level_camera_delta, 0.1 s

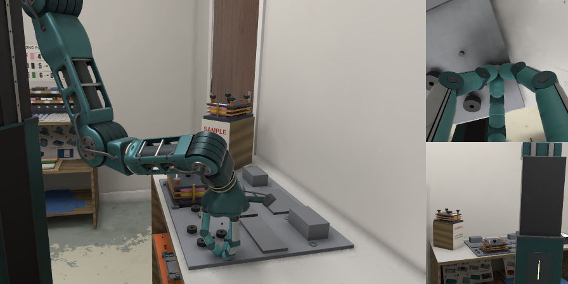R 36 399 653, 1 100 -1, -57 0 -82, 4, tips 0 -9 153, 10 6 153, -9 5 153. Base. Camera 425, 1 24 97, 100 -3 0

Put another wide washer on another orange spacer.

R498484503501500501496t500509495i487493493m512493493 B500500500
